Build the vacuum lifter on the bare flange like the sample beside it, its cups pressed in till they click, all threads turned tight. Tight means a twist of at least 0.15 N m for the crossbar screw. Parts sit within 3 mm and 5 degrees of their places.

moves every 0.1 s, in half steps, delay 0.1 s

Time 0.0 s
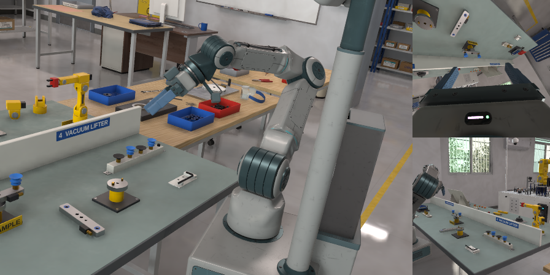C521 R479595531432567470515472405110e590573596

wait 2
R500498500498504499500
R500496500495508496500
R500496500493512496500
R497494501489518494500
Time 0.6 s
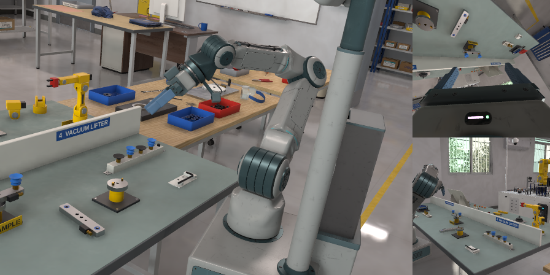C521 R479595531432568471512471405110e590572595

R497492501486522491500e507476479
R498490499484528491500e506472475
R496490499480532489500e511468466
R494490498477536488500e512462458
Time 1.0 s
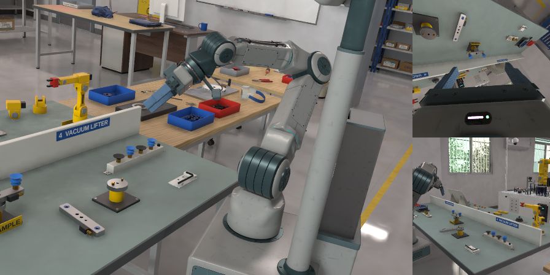C521 R478593531432569476494461408110e592567590

R492490497475542487500e509458453
R492490497473546487500e507454447
R491492495471550486500e506454443
R487494496468554487500e501452439
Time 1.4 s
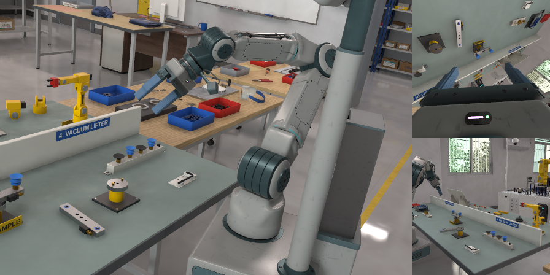C521 R477591531432571483463447424110e595558580

R484498492466556489500e496452435
R482500492464558488500e491452432
R479504493462562487500e486454428
R477508492461566489500e478456427
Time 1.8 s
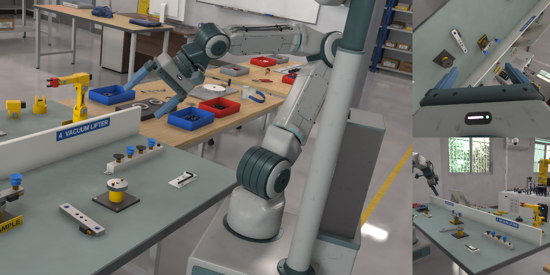C521 R474591530434574492436437456110e594547566

R475514494461568491500e473458428
R472518495461568491500e464460429
R468522496461568491500e458464431
R468528496460570493500e452468434
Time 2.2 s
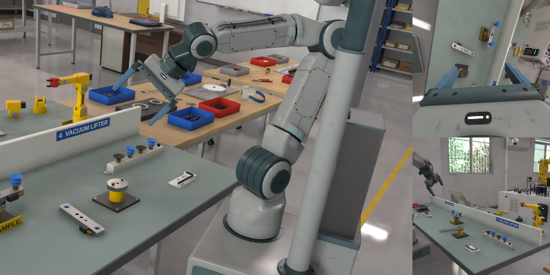C521 R468593528439579503423440519110e588538550

R467534498462572494500e449472439
R466536499462572494500
R465538503463570496500
R468542506465568497500
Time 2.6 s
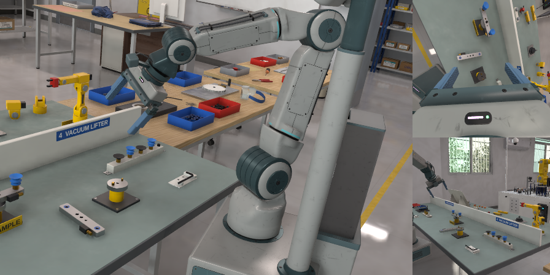C521 R460600527447584510445457572110e576532536

R470544507467568498500
R470546507470566496500
R472546508472562497500
R476546509473560499500
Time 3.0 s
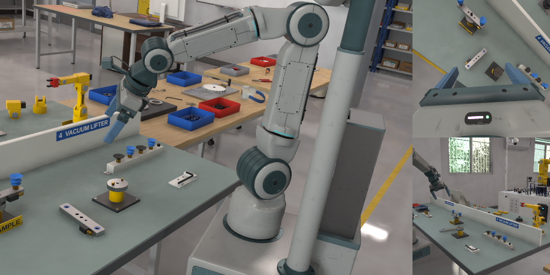C521 R453610529455588513490480597110e562529527

R480544510475556498500
R482542511477552499500
R482540509482548498500
R486536510484542499500
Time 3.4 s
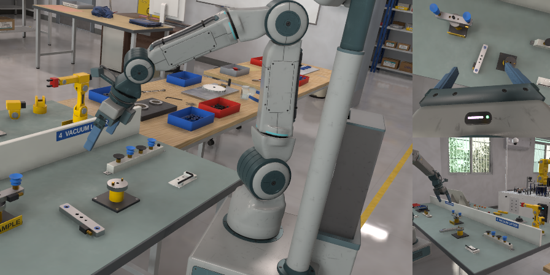C521 R449619530462591514527497596110e550529523

R489530509485536499500
R491526508487530500500
R494520506492524499500
R496514505494516498500
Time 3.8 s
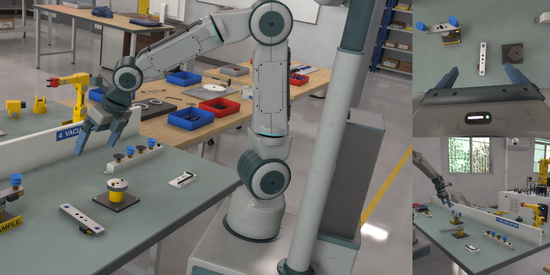C521 R446627533467593514557508581110e542530521

R497508503496510499500
R499504502
R500502500
hold
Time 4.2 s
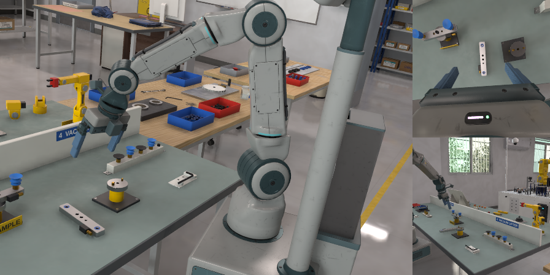C521 R445629533469594514565510576110e539530521

hold
R499524497504500501500
R499550496506502502500
R496570492509502503500
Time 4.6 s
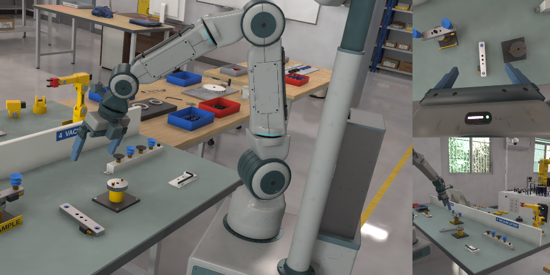C521 R445631533469594515565510576110e538531520

R496582492512502502500
R496590492512502502500
R494588492512502502460
R496576492509500503460
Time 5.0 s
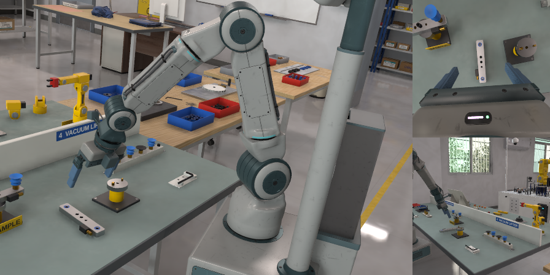C521 R444651532468592524566504575110e526534514

R498562493508500503460
R499542497506500502500
R499526497504500501500
hold
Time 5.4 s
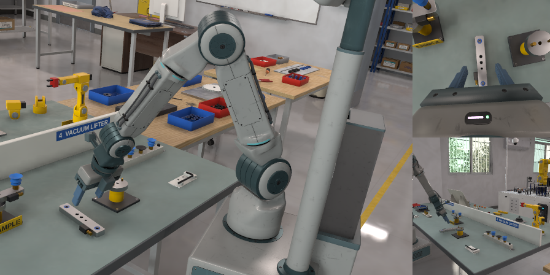C521 R443663530467590528566501575064e516540503

hold
R500500500
hold
R500500500
